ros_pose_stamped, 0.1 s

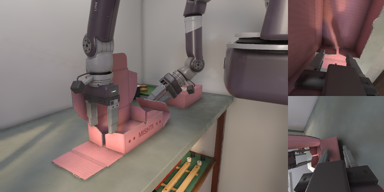R 464 -144 62, 50 58 -64, 0 -74 -67, 45. L 458 141 72, 2 0 -100, -100 3 -2, 70. Base. Camera 43 534 318, 54 -79 -28, -83 -56 -1
right_pose: {position: {x: 0.4640, y: -0.1439, z: 0.0617}, orientation: {x: -0.900, y: 0.096, z: -0.242, w: 0.349}}
right_gripper: {position: 0.0453}
left_pose: {position: {x: 0.4580, y: 0.1409, z: 0.0718}, orientation: {x: -0.696, y: 0.718, z: -0.005, w: 0.006}}
left_gripper: {position: 0.0704}
base: {forward: 0.0000, left: 0.0000, turn_left: 0.000}

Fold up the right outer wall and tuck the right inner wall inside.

right_pose: {position: {x: 0.4636, y: -0.1126, z: 0.0626}, orientation: {x: -0.888, y: 0.101, z: -0.239, w: 0.379}}
right_gripper: {position: 0.0456}
left_pose: {position: {x: 0.4549, y: 0.1413, z: 0.0604}, orientation: {x: -0.697, y: 0.717, z: 0.001, w: -0.002}}
left_gripper: {position: 0.0720}
base: {forward: 0.0001, left: -0.0001, turn_left: 0.000}
